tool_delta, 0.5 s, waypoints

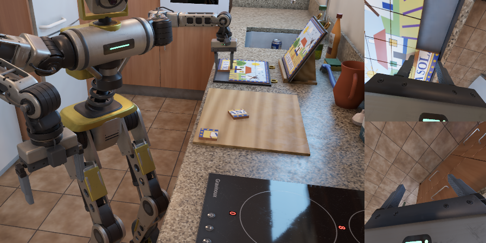R -275 512 655, 0 100 0, 72 0 69, 110. L 197 558 1596, 7 100 -2, -98 7 16, 55. Base. Camera 584, 1 47 88, 100 -1 0

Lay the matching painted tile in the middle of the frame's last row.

L500500500500500500512
